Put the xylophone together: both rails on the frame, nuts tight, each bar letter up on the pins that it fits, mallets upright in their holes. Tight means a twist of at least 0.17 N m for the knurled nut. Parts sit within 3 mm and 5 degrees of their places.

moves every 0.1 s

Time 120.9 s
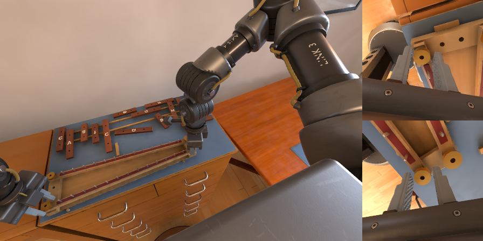C549 R510634323500600500486500599031e553528347 L400634274500600500503500600032e353538247

R500500500500437500500 L501500499500437500500
R500499500500437500500 L500500499500437500500e500497500
R500500500500437500500 L500500500501437500500
R500500500500437501500e501499500 L500500500501437500500
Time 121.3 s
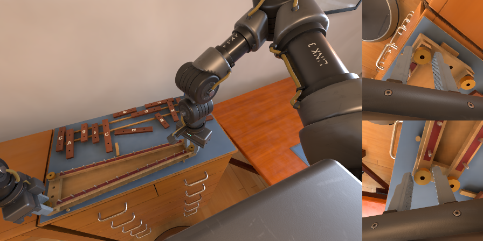C549 R510634323500600500414500551031e552528347 L400634274499600500424499565032e354538247

R501500500500437501500 L500500500500437500500
R501500500500437500500 L500500500500437499500e501497500
R500500500500445500469 L500500500500445499469
R500500500500486500500e498498499 L500499500500486500500
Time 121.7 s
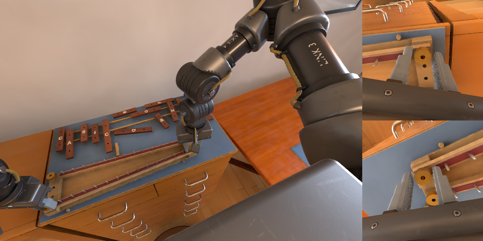C549 R510634323500600500403500475031e553528347 L400634274500600500400500492031e354537247

R500500500500532500500 L500499500500532500500
R500500500500557499500 L501500500500557500500
R500500500500563500500e500500500 L500500500500563500500e500501500
R500500500500564500500 L500500500500564500500
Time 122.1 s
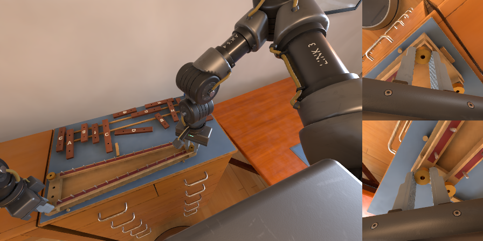C549 R510635323500600500413500550022e552528347 L400635274500600500423500564022e353538247

R500500500500564500500 L500500500500564500500
R500500500500563500500e500500500 L500500500500563501500e500500500
R500500500500563500500 L499500500500563501500
R500500500500563500500 L499500500500562501500
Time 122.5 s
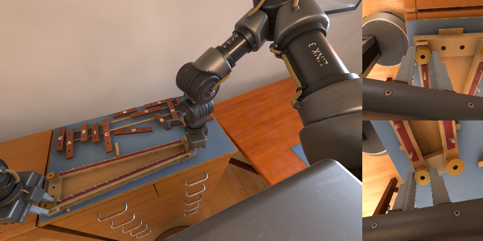C549 R510634323500600500485500599022e552528347 L400634274500600500502500600022e353538247

R500500500499562500500e499499500 L499500500500562501500e501500500
R500500500499563500500 L499500501500564501500
R500500500500563500500 L499500501500563501500
R500500500500564500500 L500500501500564500500e500501500
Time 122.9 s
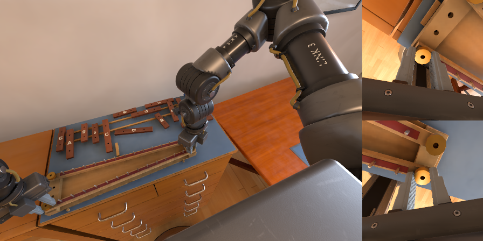C549 R510635323500600500568500574022e552528347 L400635274500600500579500561022e353539247

R500500501499564500500 L500500501500564500500
R500500501499563500500e500498499 L500500501500563501500
R500500500500563500500 L500500501500563501500
R500500500500563500500 L500500501500562500500e501499501
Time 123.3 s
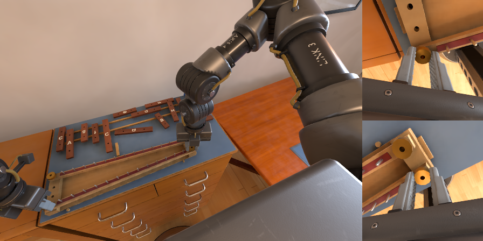C549 R510635323500600500600500493022e553528347 L400634274500600500597500477022e353540246

R500500500500563500500 L500500501500563500500
R500500500500563500500 L500500501500564500500
R501500500500563500500e500499500 L500500501500563500500
R501500500500563500500 L501500501500563500500
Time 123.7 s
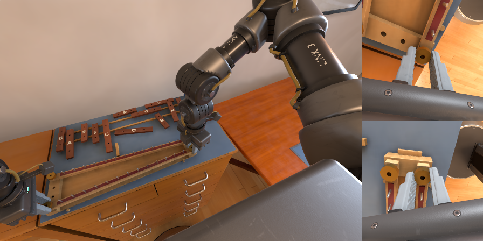C549 R510635323500600500557500418022e553529347 L400635274500600500543500410022e353541246

R501500500499563500500 L501500501500563500500e502499502
R501500500499563500500 L501500501500563500500
R501500500500563500500e500499500 L501500501500563500500
R501500500500563500500 L501500500500563500500
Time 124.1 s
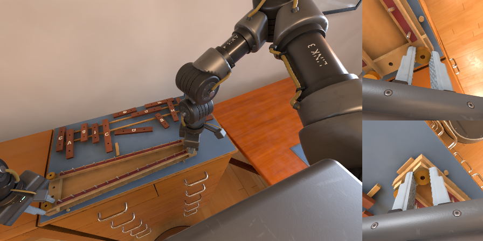C549 R510635323500600500472500404022e553529347 L400634274500600500457500410022e353541246

R501500500499560500500 L501500500500560500500
R501500500499539500500e500499500 L501500500500539500500e501499500
R501500500500515500500
hold
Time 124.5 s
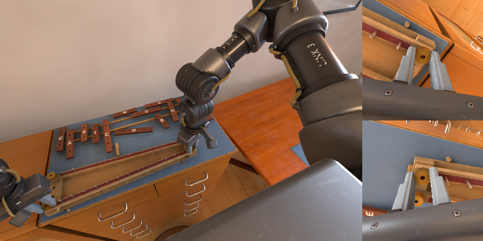C549 R510635323500600500432500426022e553529347 L400635274500600500421500438022e353541246

L501500500500500500500
hold
R501500499500488500515 L501500500500488500514
R501500499500466500509 L501500500500466500509
R501500499500449500500 L501500500500449500500
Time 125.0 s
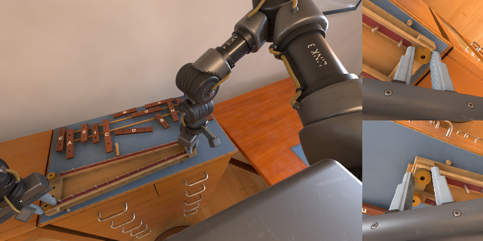C549 R510635323500600500449500414035e553529347 L400635274500600500435500424032e353541246

R500500500500442500500e500499500 L500500500500443500500e501498501
R500500501500442500500 L499500500500442500500
R499499500500442500500 L499499500500442500500
R500499500500443500500e499498499 L500500499500442500500
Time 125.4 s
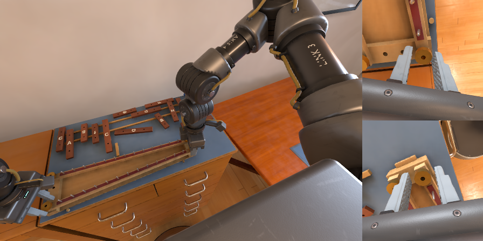C549 R510635323500600500528500404031e553529347 L400635274500600500512500401031e353541246

R500500500500443500500 L501500500500443500500
R500500500500442500500 L500500500500442500500e501497501
R500500500500442501500 L500500500500442500500
R500500500500443501500e499499499 L500500500501443500500
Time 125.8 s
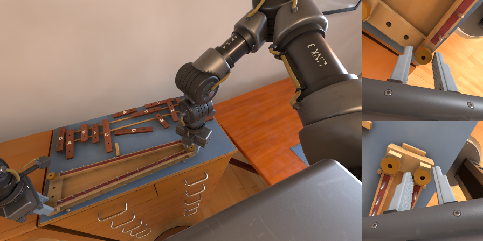C549 R510635323500600500589500454031e553529347 L400635274500600500580500440031e353540246

R500500500500442500500 L501500500501442500500
R500499500500441500500 L500499500500442500500e500497500
R500500500500442500500 L500500499500442500500
R500500500500443501500e500498499 L500500500500442500500
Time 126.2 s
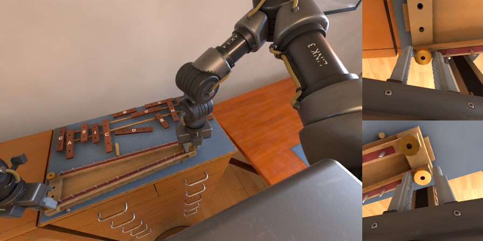C549 R510635323500600500594500535031e553529347 L400635274500600500598500518031e353540246

R501500500500443501500 L501500500500443500500
R501500500500443500500 L500499500500443500500e501496501
R500500500500442500500 L500500500500442500500
R500500500500442500500 L500500500500442500500
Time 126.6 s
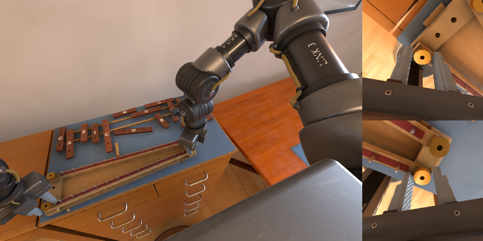C549 R510635323500600499539500592031e552528347 L400635274500600500554500584031e353539247

R500500500500442501500e500499500 L500500500500442500500e500498500
R500500500500442501500 L500499500500442500500
R500500500500442500500 L500500500500442500500
R501500499500443500500 L501500499500443500500e501498501
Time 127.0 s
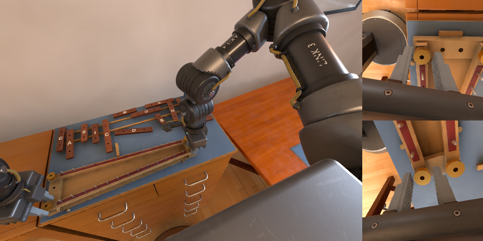C549 R510635323500600500459500591031e552529347 L400635274500600500475500597031e353539247

R500500499500443500500 L500500500500443500500
R500499500500443500500e499498499 L500500500500443500500
R500500500500442500500 L500500500500442500500
R500500500500466500469 L500500500500466500469
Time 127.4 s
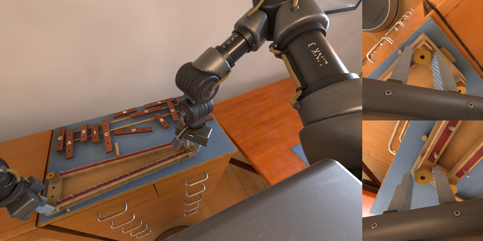C549 R510634323500600500406500533031e552528347 L400634274499600500412500548031e353538247

R500500500500510500500e500499500 L500500500500510500500e499498500
R500500500500544500500 L500500500500544500500
R500500500500556500500 L500500500500556500500
R501500500500558500500e501499500 L499500500500558500500e499500499
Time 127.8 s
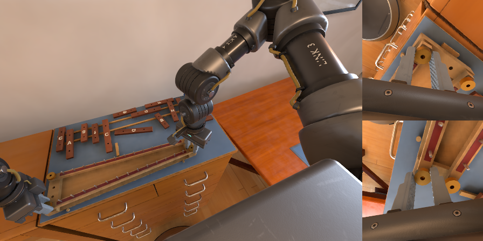C549 R510635323500600500426500567024e552529347 L400635274500600500437500578024e353539247

R501500500500558500500 L499500500500559500500
R501500500500558500500 L499500500500558500500
R500500501500558500500e499500499 L499500500500557500500
R500500501500558500500 L499500500500558500500e500499499
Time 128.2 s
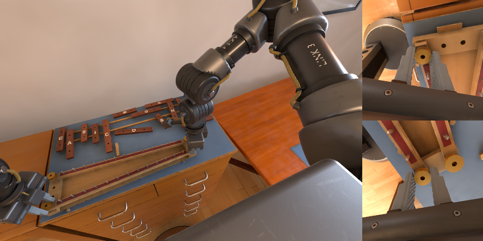C549 R510635323500600500499500600024e552529347 L400635274500600500515500599024e353539247

R500500501500557500500 L499500501500558501500
R501500500500558499500 L499500501500558501500
R501500500500559499500e501500501 L499500501500558500500
R501500500500558500500 L499500501500558500500
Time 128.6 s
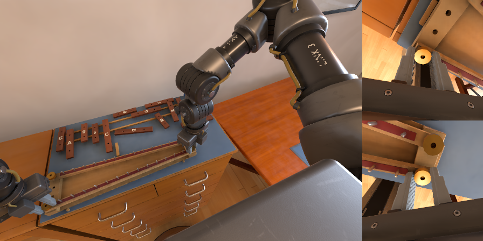C549 R510635323500600500572500569024e553529348 L400635274500600500582500557024e353540247

R500500500500558500500e499498500 L500500501500558500500e501499501
R500500500499557500500 L500500501501557500500
R500500500499558500500 L500500501501558500500
R500500500500558500500e500499500 L500500502500558500500e500500501
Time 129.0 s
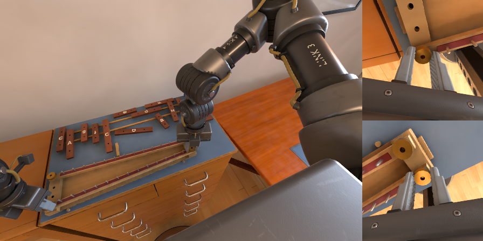C549 R510635323500600500600500495024e553529348 L400635274500600500598500479024e353540246

R500500500500559500500 L500500501500558500500
R500500500500558500500 L501500501500558500500
R500500500500557500500e500500500 L501500501501557500500
R500500500499550500500 L501500501501550500500
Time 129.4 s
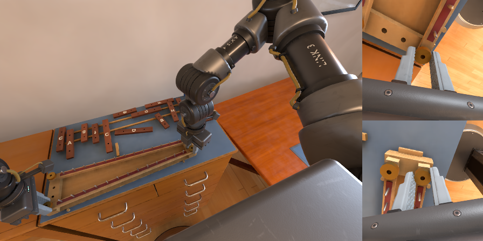C549 R510635323500600500565500424024e553529348 L400635274500600500551500414024e353541246

R500500500500500500500 L500500500500500500500
hold
hold
hold
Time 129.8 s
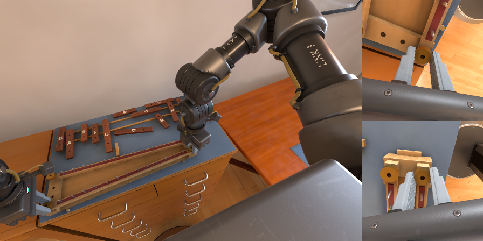C549 R510635323500600500564500424023e553530348 L400635274500600500551500414024e352541246

hold
L500500500500503500500
L500500500500520500500
L500500500500539500500e501498501
L500500500500549500500
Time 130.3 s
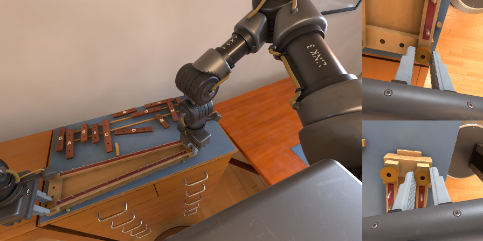C549 R510635323500600500565500424023e553530348 L400635274500600500527500404024e352541246

L501500500500551500500
L501500500500551500500
L500500499500549500500e501499500
L500500499499538500500
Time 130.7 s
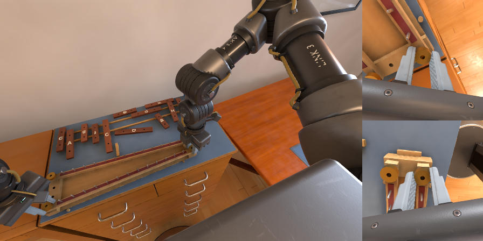C549 R510635323500600500565500424023e553530348 L400635274500600500457500410023e352542246

L500500499499525500500
L500500500500496500500
hold
hold
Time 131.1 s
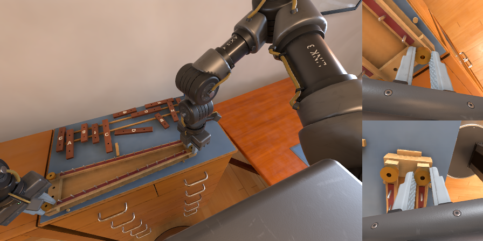C549 R510635323500600500565500424023e553530348 L400635274500600500449500414022e352542246

hold
hold
R500500500500500500514 L500500500500499500515
R500500500500500500510 L500500500500499500511
hold
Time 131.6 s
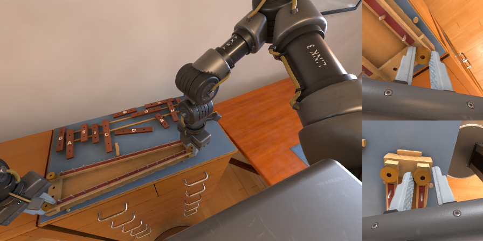C549 R510635323500600500565500424036e553530348 L400635274500600500450500414022e352542246

hold
hold
hold
R500498500 L500498500
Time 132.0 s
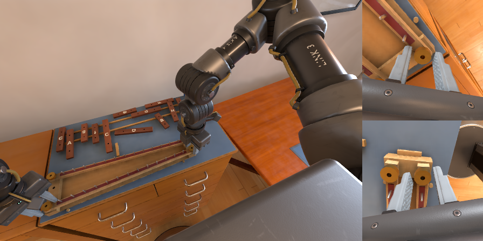C549 R510635323500600500565500424033e553530348 L400635274500600500450500413033e352542246

R500492500 L500492500
R499485501500498500500 L500485503500498500500
R493481509501490500500 L500483513501487500500
R485482519501479501500 L499486525500475500500
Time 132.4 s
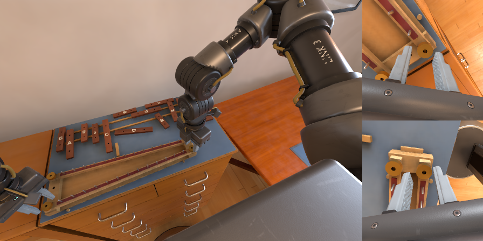C549 R508630324500600501569500427033e554525347 L400630276500600501456500410033e353538246

R474490533502465501500 L497492540500461500500e512491520
R465497546503454501500e483497498 L496497552500450500500e516495527
R460500552504447500500e475498497 L495500559500444500500e518499531
R459500553505445500500e471499496 L495501559500443499500e522495532
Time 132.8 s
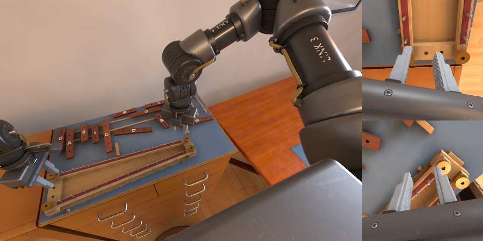C549 R496627341498600503598503478033e548524345 L398628295500600500520500402033e359536255

R459499551506445500500e470503496 L496500558500443500500e525494534
R462500548506448500500e471510498 L496499557501444501500
R469506540505457499500e475517500 L496499558501443501500
R478513530504469499500e481521502 L496500559501443500500
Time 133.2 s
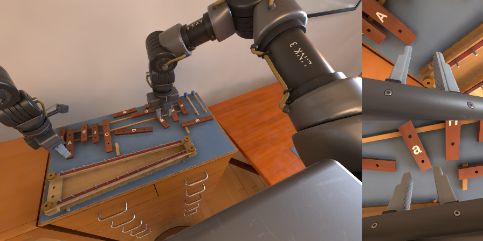C549 R481628360495600507588501547033e536527345 L396628319500600499584500446033e369536270

R487518517503482500500e489521503 L496501559501443500500e536507537
R495518507 L496501556501446500500e540507536
R500512500 L497502547501453501500e537513531
R501504499 L498505534500463501500
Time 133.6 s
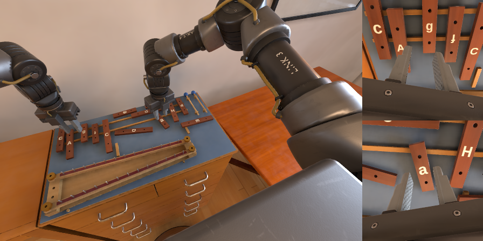C549 R477634364494599508579500561033e533533345 L395628341501600500598499520033e384540283

L498512520500479501500
L498516509501492501500
L499513502
hold
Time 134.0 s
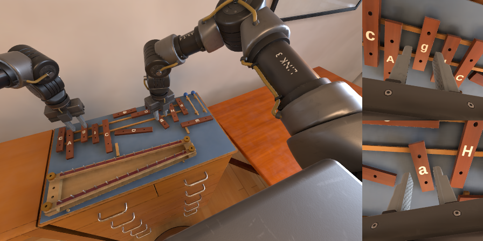C549 R477635364494599509580499561033e533534345 L394633347500600500592500538033e391546288

hold
hold
hold
R501507499 L501507500500501499500
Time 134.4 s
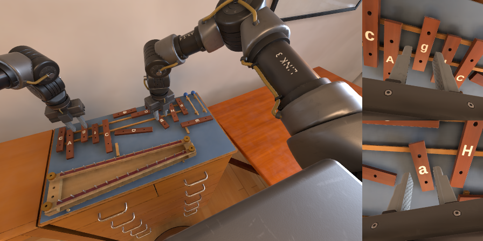C549 R477634364494599509580499561033e533534346 L394634347500600500592500538033e390546288

R501514499 L503514499499502499500
R501519499 L503519499
R501518500 L503517500500501500500
R501511499 L502511500
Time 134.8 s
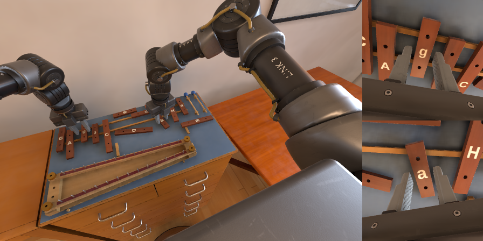C549 R478641364494599509580499560033e533538346 L396640346501600499593500536033e391550289

R500503499500500500467 L501503500500500500467
hold
hold
L500500500
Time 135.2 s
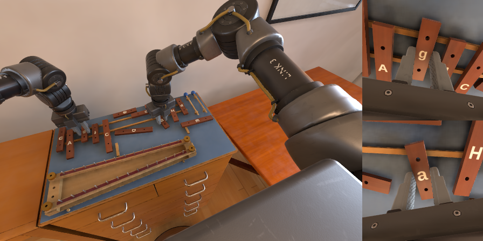C549 R478642364494599509580499560023e533539347 L396641347501600499593500536023e391551289

hold
hold
R500499500 L500499500
R500492500 L500492500
R503483499 L502483499
